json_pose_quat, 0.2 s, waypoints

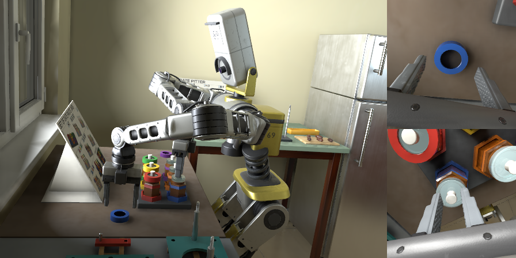R 261 151 118, 2 -1 -100, -28 -96 0, 28. L 448 262 54, 0 0 -100, -99 11 0, 74. Base. Camera 438 1290 544, -18 -96 -23, -98 16 10
{"right": {"position": [0.261, 0.151, 0.118], "rotation": [0.002, 0.990, -0.143, 0.008], "gripper": 0.028}, "left": {"position": [0.448, 0.262, 0.054], "rotation": [0.001, -0.667, 0.745, 0.000], "gripper": 0.074}, "base": [0.000, 0.000, 0.000]}

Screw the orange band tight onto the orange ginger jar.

{"right": {"position": [0.263, 0.141, 0.145], "rotation": [0.002, 0.990, -0.144, 0.002]}, "left": {"position": [0.447, 0.262, 0.054]}, "base": [0.001, -0.001, -0.001]}
